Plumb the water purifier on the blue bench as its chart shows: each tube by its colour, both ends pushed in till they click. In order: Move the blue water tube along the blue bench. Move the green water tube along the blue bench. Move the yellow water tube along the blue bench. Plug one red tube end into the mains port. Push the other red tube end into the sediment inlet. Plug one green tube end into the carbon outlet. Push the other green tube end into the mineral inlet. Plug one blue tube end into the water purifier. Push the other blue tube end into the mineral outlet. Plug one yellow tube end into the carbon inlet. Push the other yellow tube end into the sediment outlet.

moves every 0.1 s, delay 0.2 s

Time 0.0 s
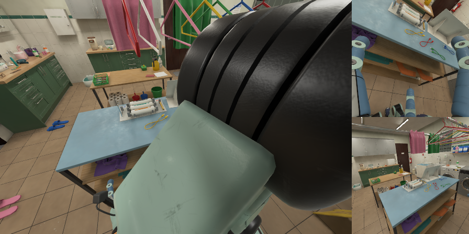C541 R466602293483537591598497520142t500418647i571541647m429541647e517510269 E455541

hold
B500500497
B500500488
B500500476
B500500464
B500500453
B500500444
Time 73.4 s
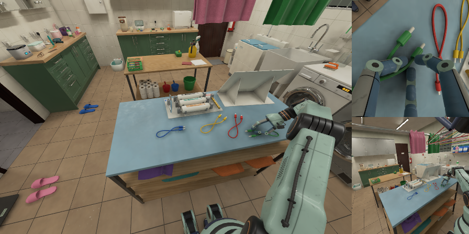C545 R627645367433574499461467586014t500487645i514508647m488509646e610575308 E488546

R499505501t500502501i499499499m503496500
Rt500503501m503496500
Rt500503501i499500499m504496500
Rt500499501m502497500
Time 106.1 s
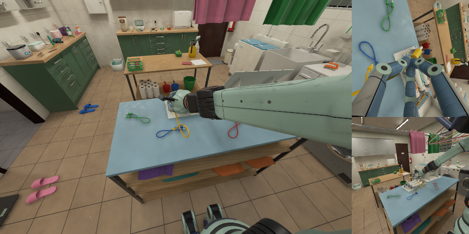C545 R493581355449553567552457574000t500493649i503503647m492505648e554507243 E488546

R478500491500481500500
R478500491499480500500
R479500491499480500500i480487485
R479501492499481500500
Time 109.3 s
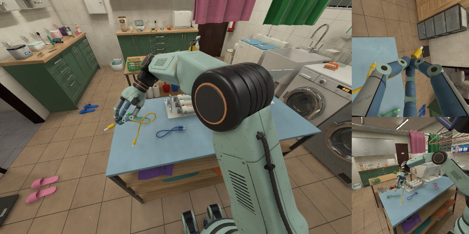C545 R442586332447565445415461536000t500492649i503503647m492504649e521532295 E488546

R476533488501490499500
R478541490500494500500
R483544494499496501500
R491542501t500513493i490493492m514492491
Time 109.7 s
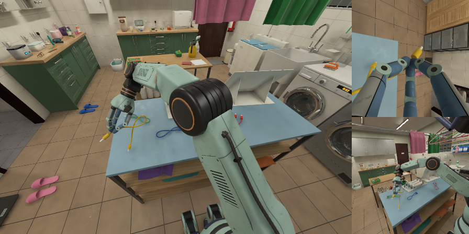C545 R433600328459567438409463520000t500492649i502503647m492504649e511542300 E488546

R498540507499499501500i490493493m513493492
R501539510498500501500m514492491
R501538510t500512494m513493493
R501534510499501501500
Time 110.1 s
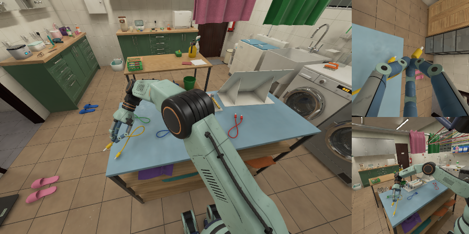C545 R431618330459564435410462519000t500492649i503503647m492505648e507552305 E488546

R502530509499500502500
R502527508499500501500
R501524508
R501523508499501501500
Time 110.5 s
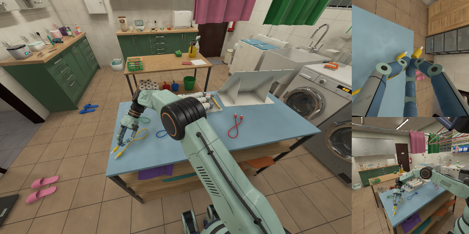C546 R431631334458562434410461520000t500492649i503503647m492505648e505562310 E488546

R501523507m513492492
R501524507499500501500
R500522507i490493494
R500513505
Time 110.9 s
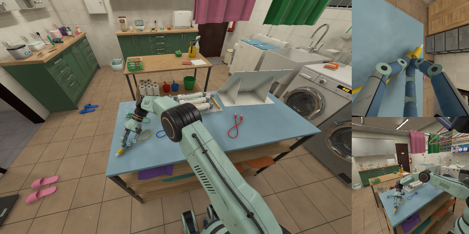C545 R432642337457561433411460521000t500492649i503503647m492505648e504571313 E488546

Rt500513493i489492493m514492491
Rt500515492i487491491m516491489
Rt500516491i486490490m518490488
Rt500517490i484489488m520489486
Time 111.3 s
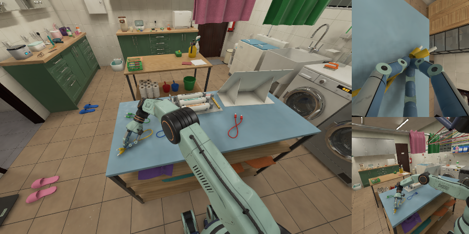C545 R432644338457560433411459521000t500492649i503503647m492505649e504574315 E488546

Rt500519489i482488487m522488485
Rt500520488i481487485m524487483
hold
R496500502
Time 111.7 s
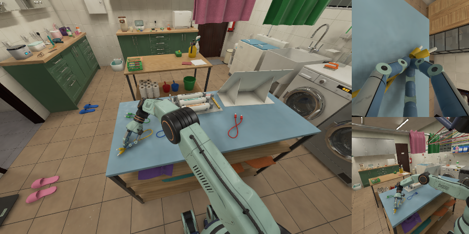C545 R431644338457560433411459521000t500493648i502503647m492505649e504574315 E488546

R491497505
R487498508
R486501508i481487485
R489505506
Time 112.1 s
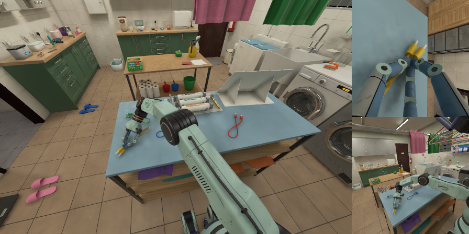C545 R428644340457561433411460521000t500493648i502503647m492505649e502579315 E488546

R492507504t500516492i486490490m519489488
R496505503t500512494i491493494m513492492
hold
Rt500513493i489492492m515491490
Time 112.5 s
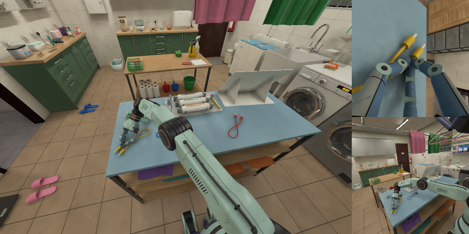C545 R425645342457561433411460520000t500493648i502503647m492505649e500588315 E488546

Rt500515492i487490491m517490489
R500502500499500500500i486490490m518490488
Rt500508494i493494493m512493491
Rt500494497i507502498m498501496
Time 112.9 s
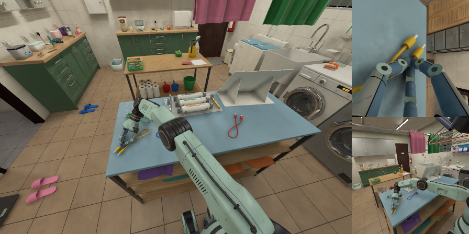C545 R425646343457560433411460521000t500493648i502503647m492505649e500588316 E488546

R500501500t500483499i518508500m488507498
Rt500481499i520510501m486508499
Rt500482500m485508500
R500502500t500485501i507504501m487506501
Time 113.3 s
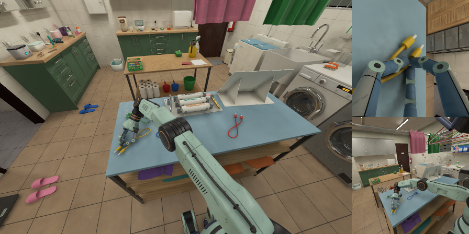C545 R425645343457560433411460521018t500484645i515509646m486509645e500589316 E488546

Rt500487502m489505501
Ri499500500m492502502
Rt500500501i493496497m503496499
Rt500507499i486492493m511491496
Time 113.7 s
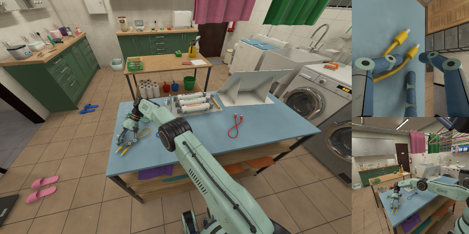C545 R425645343457560433411459521034t500476644i522513647m479515645e500589316 E488546

Rt500512497i482489491m517488493
Ri487492493
Rt500491505i512507506m491505505
R500499500t500485506m485508507
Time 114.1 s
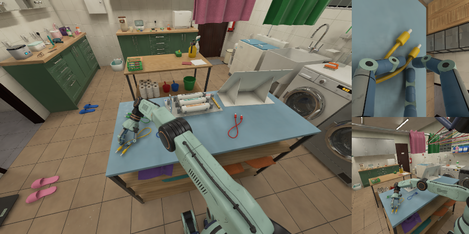C546 R425646342457560432411460521004t500486641i506503639m492505640e500589315 E488546

Rt500484506m485508506
R500500500t500486505i506504502m492504503
R501495500t500487504i502501500m494503502
R501486501t500488504m495502502
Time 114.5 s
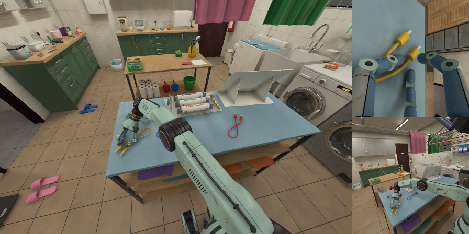C545 R425645343457560433411460521031t500477646i521512647m480512646e500589316 E488546

R505472508t500492502m499500500
R508461514t500503499m501499500
R507472511t500507498m502499499
R503490504t500508498
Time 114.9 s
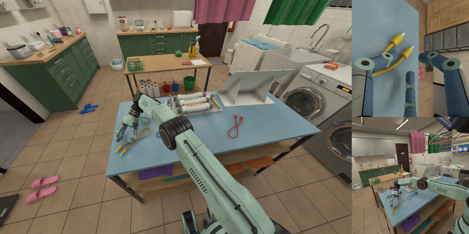C545 R427634346457560433411460521041t500467649i522512647m477513647e501587316 E488546

hold
R500500500t500502499
R502500500500501500500t500505499i496498500m504498500
R512499503500504495500t500505498i495497498m504498498
